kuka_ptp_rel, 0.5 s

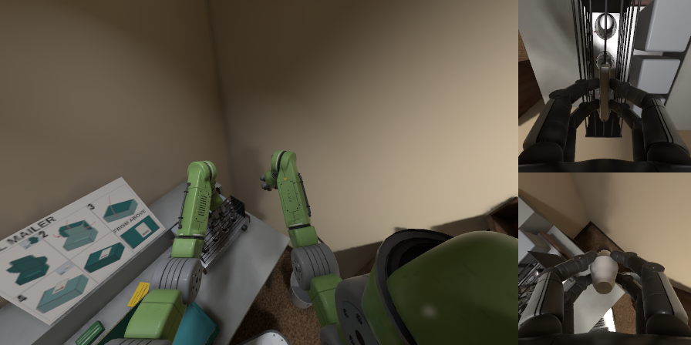R joints 9 -8 72 55 144 110 -123, 624 -281 290, 47 -7 -88, -19 -98 -2, 17, tips 19 -17 145, 18 16 145, -18 16 145, -18 -18 145. L joints -21 30 26 57 120 148 -4, 587 0 229, 0 -1 -100, 83 56 0, 7, tips 19 11 146, 18 -12 146, -18 -12 146, -18 11 146. Torso joints 819. Base. Camera 114 -30 872, 70 -26 -67, -34 -94 0

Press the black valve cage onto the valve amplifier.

R: PTP_REL {A1 -0.04, A2 1.09, A3 -0.66, A4 -0.87, A5 0.14, A6 -0.33, A7 0.20}
R: GRIP(2.6)
L: PTP_REL {A1 0.05, A2 1.66, A3 -4.44, A4 0.21, A5 4.10, A6 -5.13, A7 4.00}
L: GRIP(0.0)
